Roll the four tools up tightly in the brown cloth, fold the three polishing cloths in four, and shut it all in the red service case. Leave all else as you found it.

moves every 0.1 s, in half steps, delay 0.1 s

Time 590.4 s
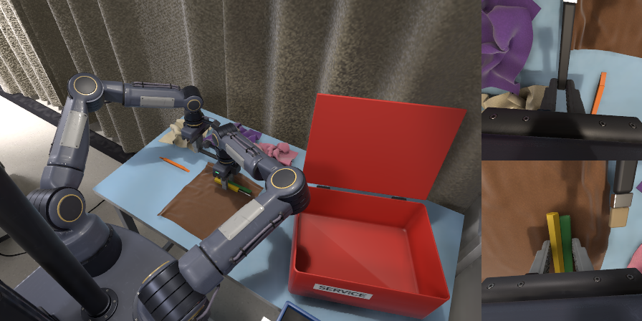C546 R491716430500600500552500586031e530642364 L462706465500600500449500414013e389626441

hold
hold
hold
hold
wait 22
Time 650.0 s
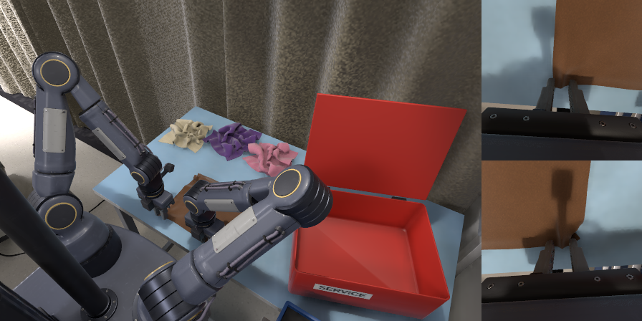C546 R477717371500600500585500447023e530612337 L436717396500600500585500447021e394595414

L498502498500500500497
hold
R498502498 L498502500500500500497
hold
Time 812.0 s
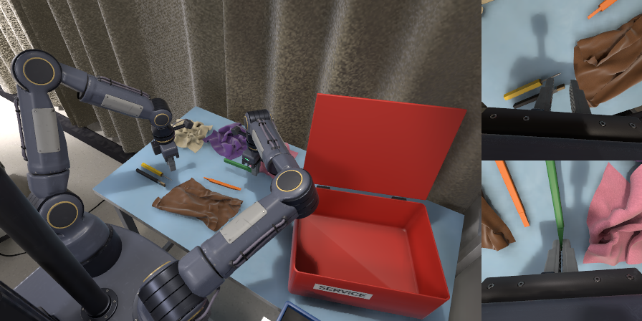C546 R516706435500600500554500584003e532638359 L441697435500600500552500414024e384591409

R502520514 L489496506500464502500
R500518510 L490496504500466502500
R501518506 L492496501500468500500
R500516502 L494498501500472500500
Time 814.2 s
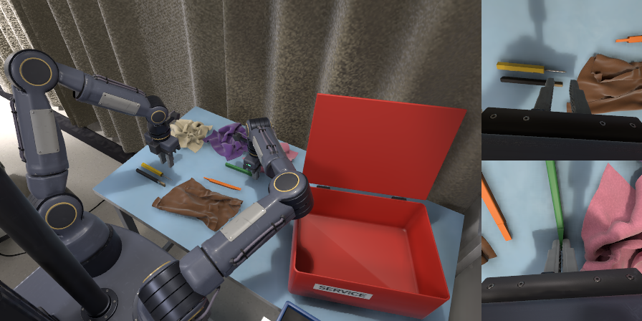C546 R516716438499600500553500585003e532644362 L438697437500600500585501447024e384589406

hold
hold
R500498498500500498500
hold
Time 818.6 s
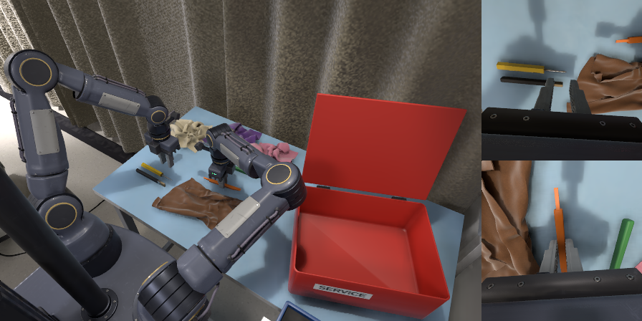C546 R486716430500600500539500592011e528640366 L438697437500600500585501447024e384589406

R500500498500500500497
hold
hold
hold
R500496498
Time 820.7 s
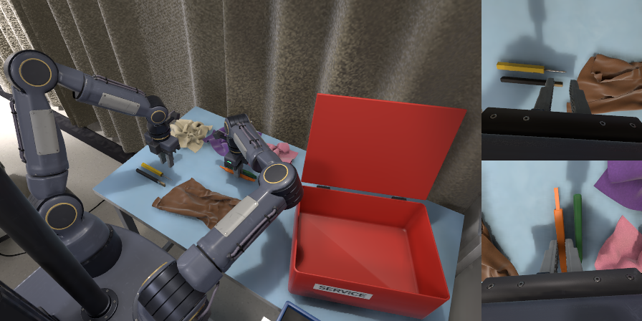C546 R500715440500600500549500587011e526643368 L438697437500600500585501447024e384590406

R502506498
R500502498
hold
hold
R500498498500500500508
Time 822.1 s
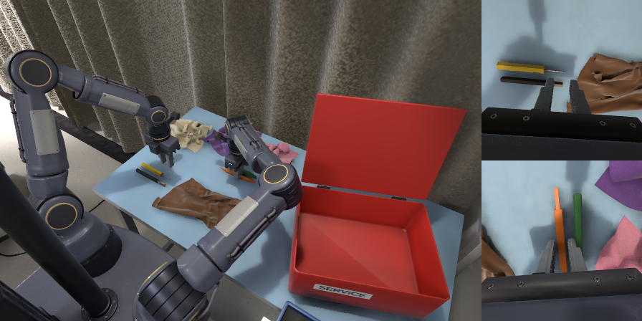C546 R500716440500600500549500587019e527643368 L438697437500600500585501447024e384590406

R500482498 L504498497
R501478496 L505498495
R501474496502502500500 L505500495
R499474492502506502500 L505500495500500498500
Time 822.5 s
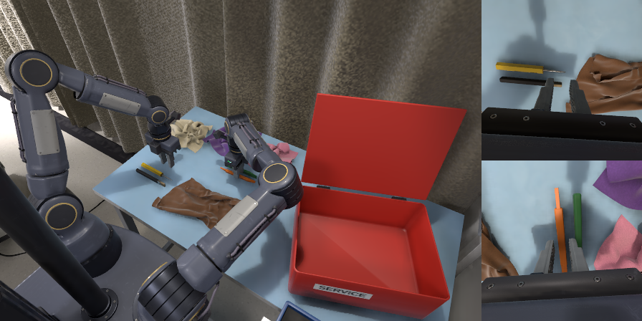C546 R500713440500600500549500587022e526641367 L439697437500600500585501447024e385590406

R500478488500514502500 L507502493
R501484482500522500500 L508504490
R500488478500530500500e510490486 L510506490
R499490474500536500500e511490484 L510506490
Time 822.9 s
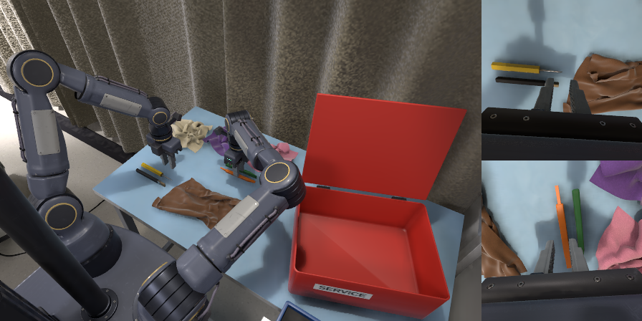C546 R500709438500600501558500581022e528638364 L440697435500600500585500447024e386590407

R501490473500538500500e509488484 L510508490
R499490474500538500500 L510508490
R499490472500538500500 L510506490
R499492472500538500500 L510506490
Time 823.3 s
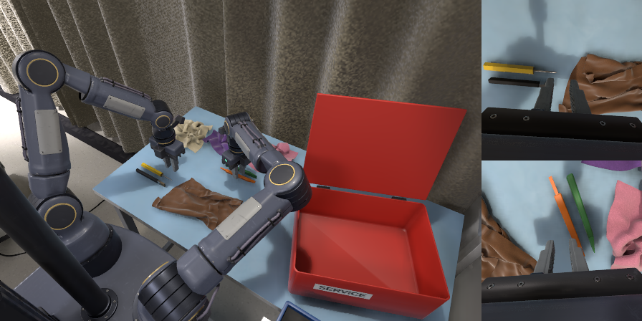C546 R501708433500600501576500565022e529635361 L442699434500600500585500447024e388590408

R501492473500538500500 L510508490
R499492474498538500500 L510508490500500500503
R499490474500536502500e507488483 L511508492
R499492474500536500500e509490480 L509506492
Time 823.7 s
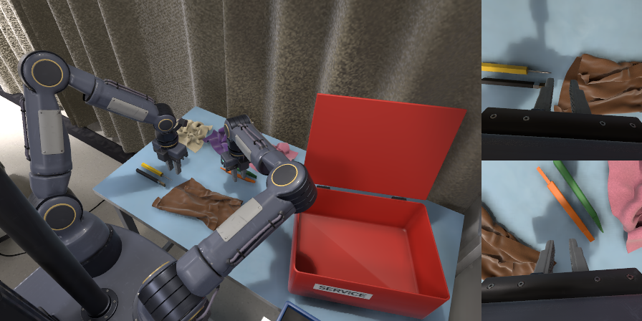C546 R501706427500600500592500539022e531630356 L445701432500600500585500447024e391591408

R499494474500538500500 L508506490
R496498474500538500500 L510508488
R496500476500536500500 L510508490
R496502478500536500500 L510506490
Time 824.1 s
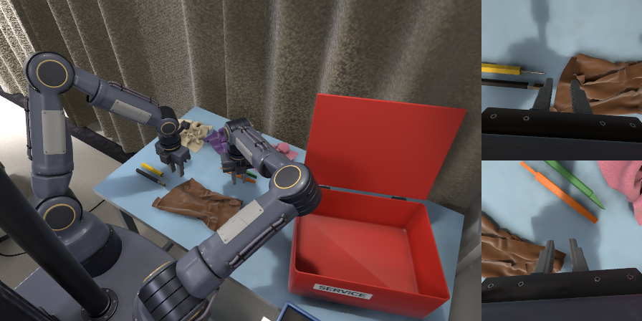C546 R500705422500600501599500513022e532627352 L447703430500600500585500447027e393592409

R497506480500536500500 L510506490
R497506480500538500500 L510508490
R494506479500538502500e502494489 L508508490
R494504479500536502500e504496489 L508506490
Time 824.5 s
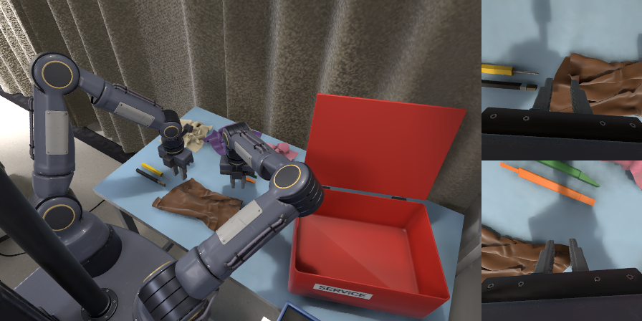C546 R500707419500600500600500490022e531625351 L449704429500600500585500447027e395592409

R496504478500538500500 L510506488
R497504480500536500500 L510506488
R495504481500534500500 L508508490
R495504481500532500500 L508506490
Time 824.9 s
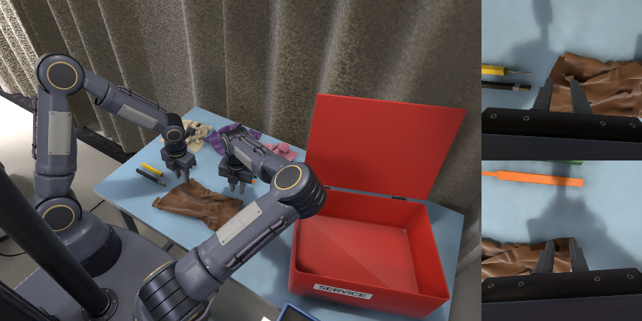C546 R499708415500600501592501461022e531622348 L452706427500600500585500447027e398593410

R498502486500526500500 L507504493
R498502490500518500500
L502500498
hold
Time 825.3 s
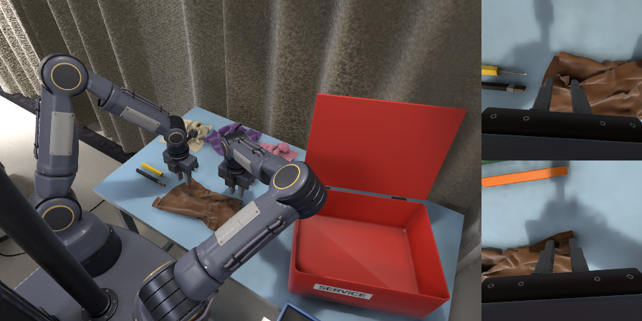C546 R499709412500600500585500447022e531620347 L453707426500600500585500447027e399593410

hold
hold
R498504500 L498504498500502500503
R498508500 L499510496500502500505
R498514502 L499518496
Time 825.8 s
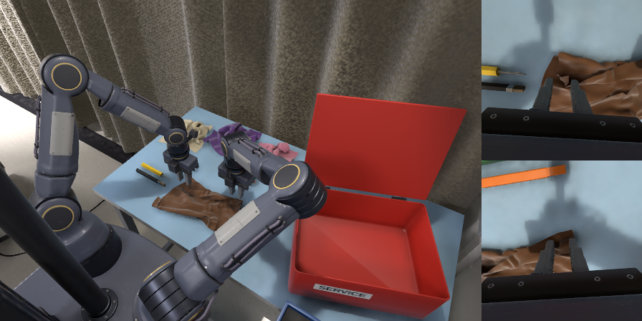C546 R499709412500600500585500447022e531621347 L453708426500600500584500446027e400594410

R498518502 L501522496
R498520502e508520509 L500522498
R500516500e506518509 L500520498
R500512498 L500516498
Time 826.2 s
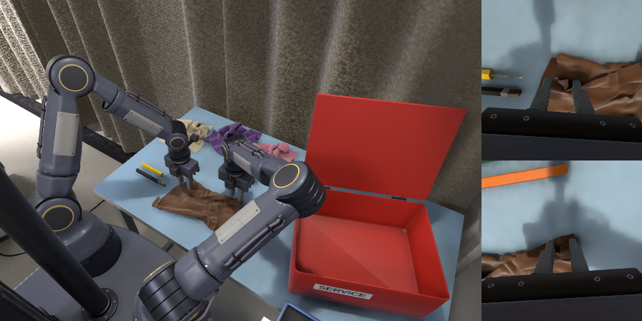C546 R499713413500600500585500447022e532623349 L453712425500600500584500446032e403595412

R500512498 L500514498
R498510498 L498510498
R498508500 L498508498
hold
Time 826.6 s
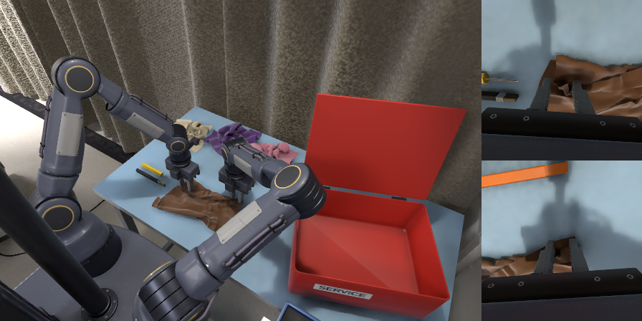C546 R499716413500600500585500447022e532624350 L453715425500600500584500446032e404596412

R500500498
hold
hold
L500500500500500500495
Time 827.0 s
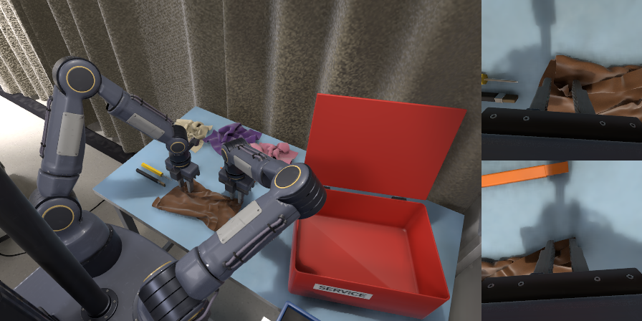C546 R499716413500600500585500447022e532624349 L453715425500600500584500446032e405596412

hold
hold
L498498498500500500495
hold
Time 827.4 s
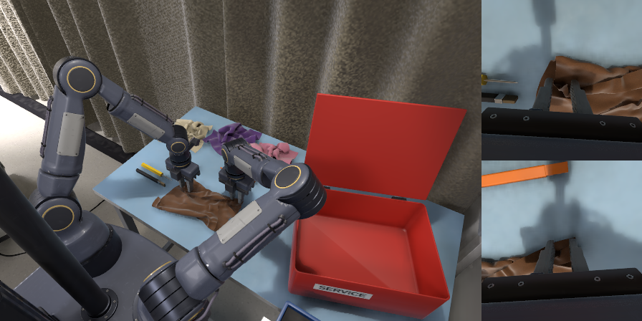C546 R499716413500600500585500447022e532624349 L454716425500600500584500446022e405597413

L498498498500500500497
hold
hold
L500500498500500500495
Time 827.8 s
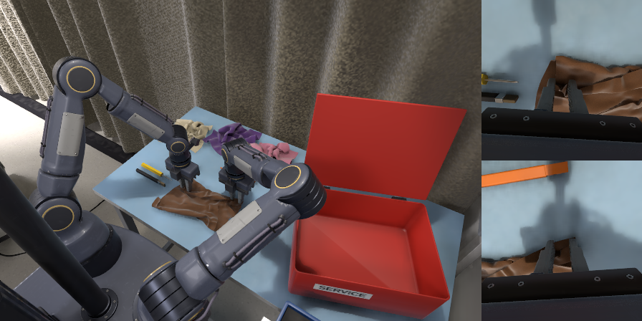C546 R499716413500600500585500447022e532624349 L453715425500600500584500446019e405597413

hold
L500498498500500500496
hold
hold
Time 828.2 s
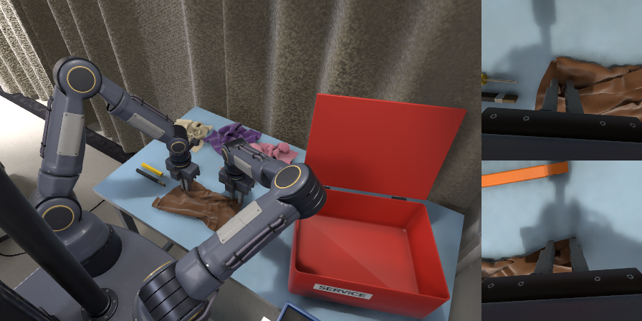C546 R499716413500600500585500447022e532624349 L454715425500600500584500446010e405597413

hold
L498500498500500500497
hold
L498500498500500500497
hold
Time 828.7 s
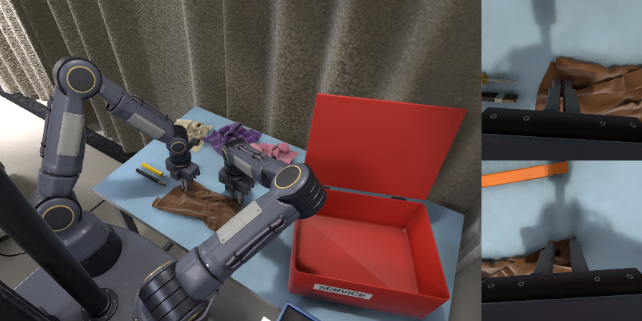C546 R499716413500600500585500447022e532624349 L453715425500600499584500446002e405597413

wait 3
R498502498 L500498500500500500505
R498504498
R498506498498500500500
R500504500
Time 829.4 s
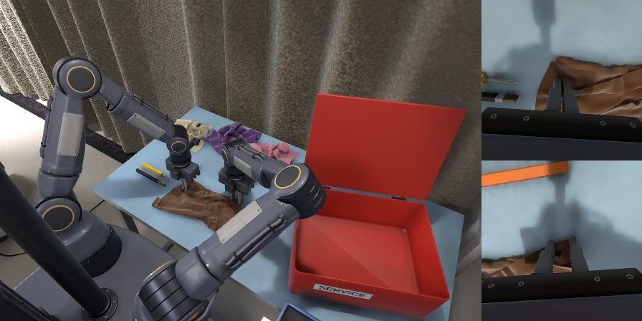C546 R499717413500600500585500447022e532625350 L454715425500600499584500446002e405597413

R500506500
hold
R500504498
R500504498502500500497
hold
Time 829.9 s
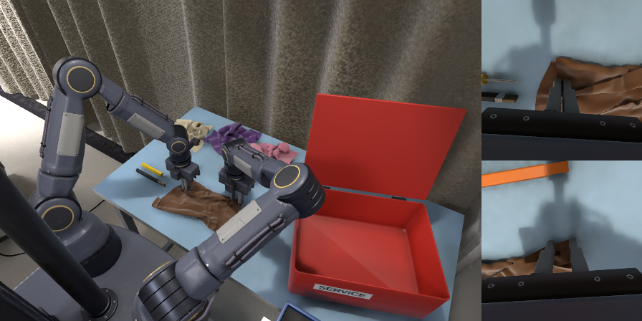C546 R499717413500600499585500447022e532625350 L454715425500600499584500446002e405597413

hold
hold
hold
hold
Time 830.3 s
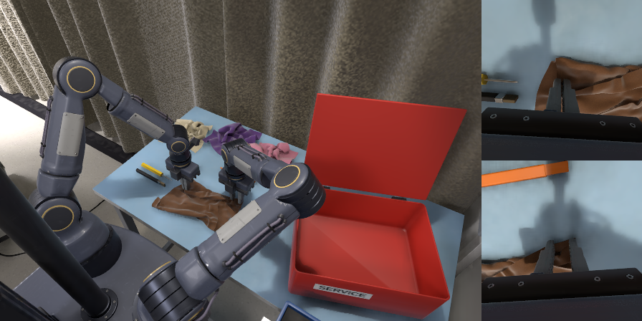C546 R499717413500600500585500447019e532625350 L454715425500600499584500446002e405597413

hold
hold
R498502498
hold
R498504498
hold
L498500498
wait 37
R498504498500500502496
hold
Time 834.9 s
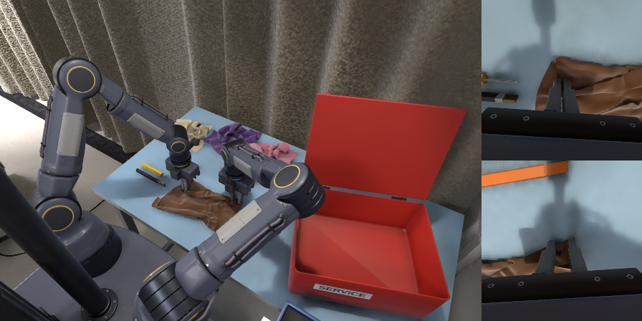C546 R499717413500600500585500447019e532625350 L453715425500600499584500446002e405597413

hold
hold
hold
hold
R498504498500500500497
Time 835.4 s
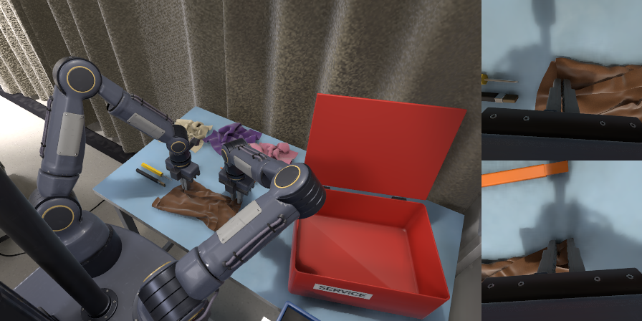C546 R499717413500600500585500447015e532625350 L453715425500600499584500446002e405597413

hold
hold
hold
R498504498500500502497
hold
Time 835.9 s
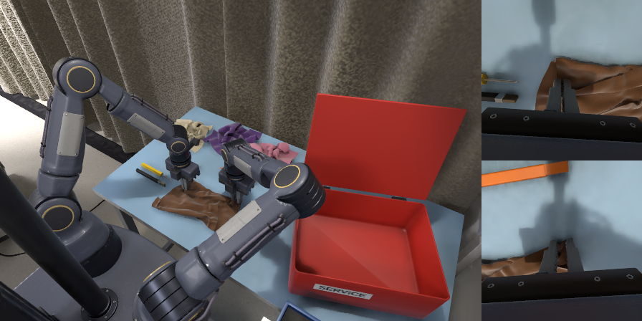C546 R499717413500600500585500447009e532625350 L453715425500600499584500446002e405597413

hold
hold
R498504500500500500497
hold
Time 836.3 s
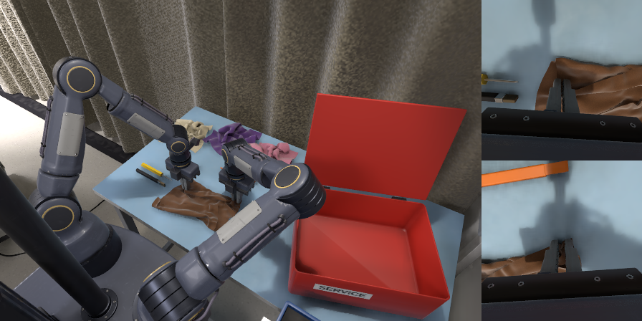C546 R499717413500600500585500447004e532625350 L453715425500600499584500446002e405597413

R500504498500500500505
R500504498
R500504498502500500495
R500504498500500500497
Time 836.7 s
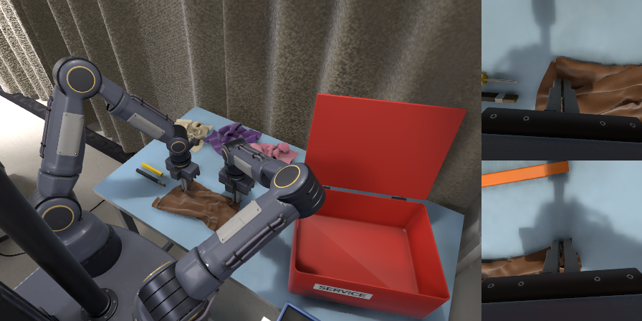C546 R499717413500600500585500447007e532625350 L453715425500600499584500446002e405597413

R500504498500500500497
hold
R498504498502500500504
hold
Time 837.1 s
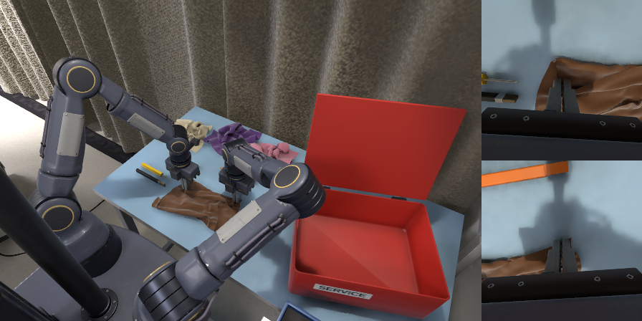C546 R499717413500600500585500447002e532625350 L453715425500600499584500446002e405597413

R498504498500500500497
hold
hold
hold
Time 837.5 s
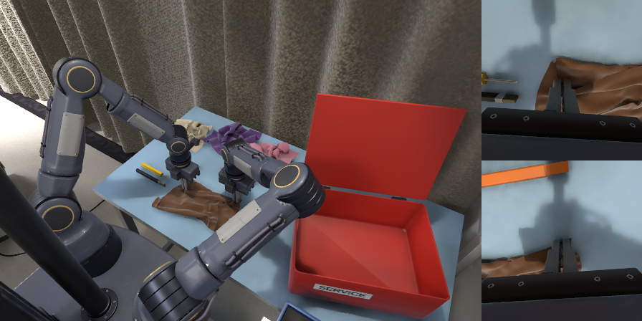C546 R499717413500600500585500447002e532625350 L453715425500600499584500446002e405597413

hold
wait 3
R500498498 L500494500
R500492500 L500490502502500500500
R500484500 L501482506
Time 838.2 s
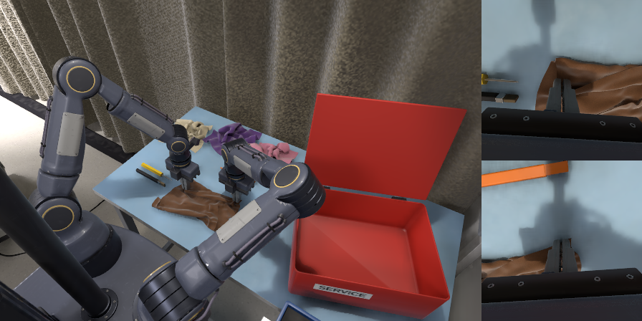C546 R499716413500600500585500447002e532625350 L454715425500600499584500446002e405597413

R500476500 L501478506
R500474500 L502476510
R502476500 L504478513
R504478499 L505480517
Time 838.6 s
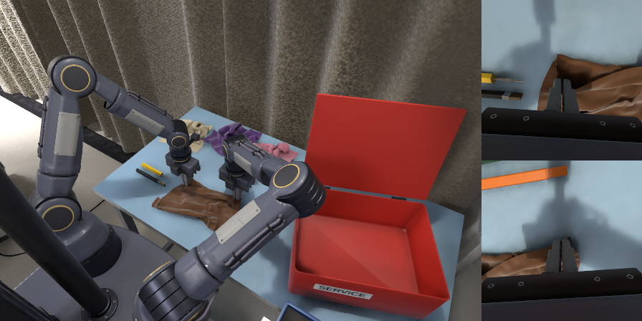C546 R499712413500600500585500447002e531622348 L454710428500600500584500446002e402595412

R504478497 L507482517
R504478497 L507482517
R504480497 L507482517
R504480499500502500500 L505482519
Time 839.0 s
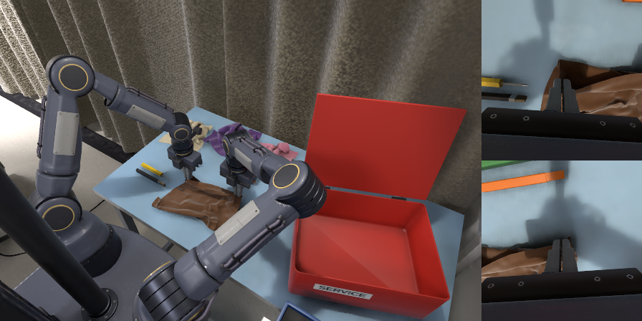C546 R501707413500600500585500447002e531620347 L456707431500600500584500446002e401595412

R504480499 L505482519
R504484499 L504484513
R504488497 L504490510
L501494504
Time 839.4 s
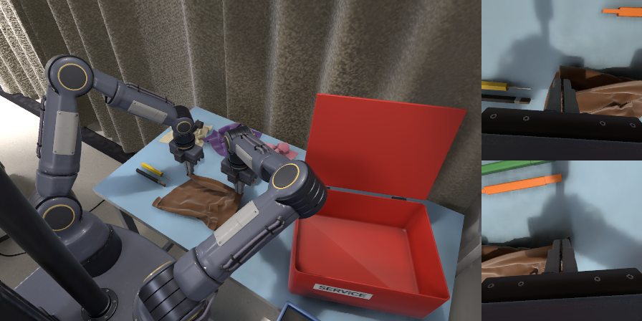C546 R501704413500600500584500446002e530618345 L457704435500600500584500446002e401595412

Le495504507
hold
hold
hold
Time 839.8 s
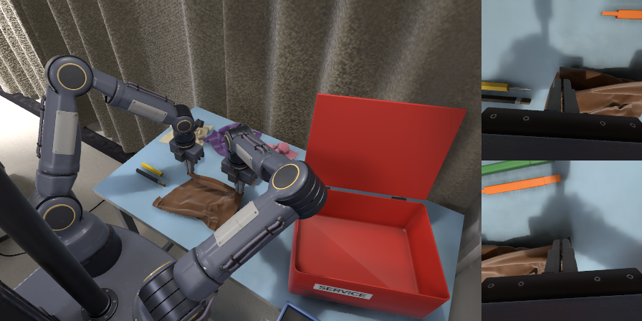C546 R502704413500600500584500446002e530618345 L457703435500600500584500446002e400596413

R499492494502500500500 L499492496502500498500
R500484490504500497500e504494485 L501484494504500497500
R500470480507500495500 L504472489507500495500
R501460471509498494500 L507460484511500494500
R500444465513498492500 L507446481513500492500
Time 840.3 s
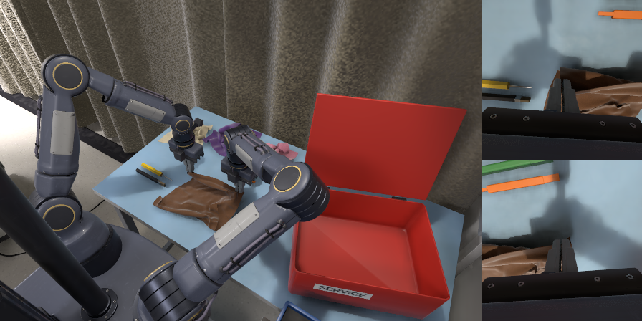C546 R502700410502600503584500446002e530614339 L458700434503600503584500446002e397592409

R499436460515500491500 L506438477513498492500
R493430461515500491500 L500434476513498492500
R490428463513500492500e472452434 L493430473513500492500
R486426468511500492500 L487428472513500492500
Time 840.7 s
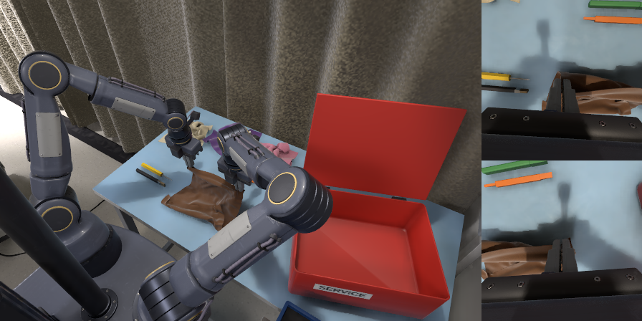C546 R501687403508599514585501447002e525603325 L459687429508599513585500447002e389587400

R482426469509500492500 L483426471511500494500
R483428471509500492500 L481428471509500494500
R481428471509500494500 L481426471509500494500
R480428469509500494500 L480428469509500494500
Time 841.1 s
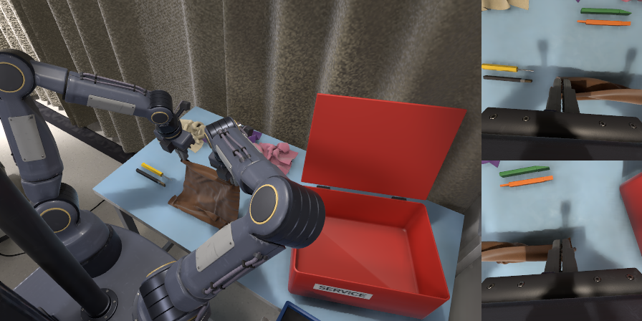C546 R498672397513597521585500447002e515593312 L456672423514597520585499447002e377583392

R482426469509500494500e436466436 L480428469510500496500
R482424469507500495500 L480426469509500494500
R480426467507500495500 L478426469507500495500
R478428467505500495500 L478428469508500497500
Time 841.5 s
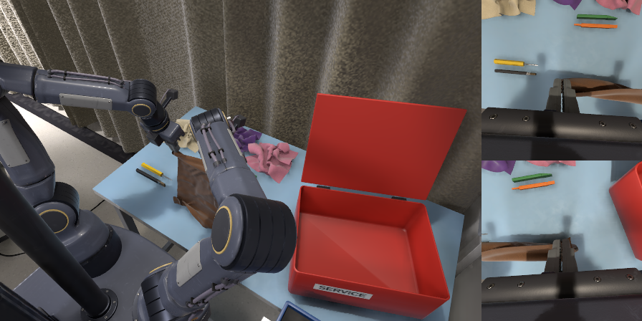C546 R495657391516595527585500447002e498585298 L452657417517595527585499447002e366583385

R478430467506500497500 L478430467506500497500
R478430467504500497500 L478430467506500497500
R478430465506500497500 L478432465
R480442465 L478442467504500499500
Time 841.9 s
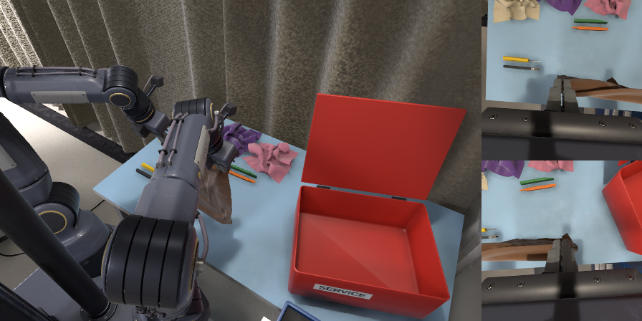C546 R490643384519593530585500447002e471582287 L448643411520593531585499447002e358584381

R482454469502500500500 L480454469
R486468476 L486468476502500500500
R491480483 L491480483
hold
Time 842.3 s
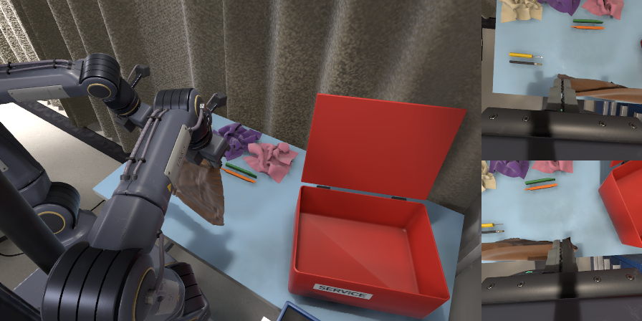C546 R487634379519593532585501447002e466584283 L444635405520593532585500447002e355585380

R499498496
L500500500
hold
hold
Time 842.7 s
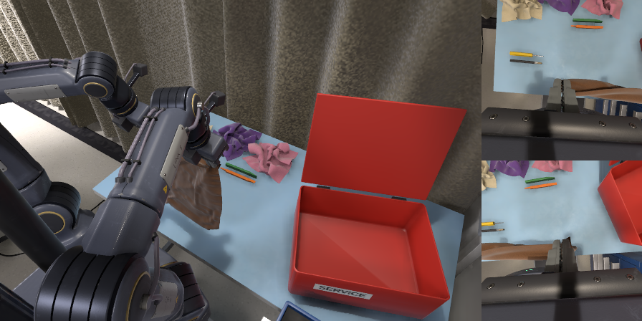C546 R486633378519593532585501447002e465584282 L444634405520593532585500447002e355585380

hold
hold
hold
hold
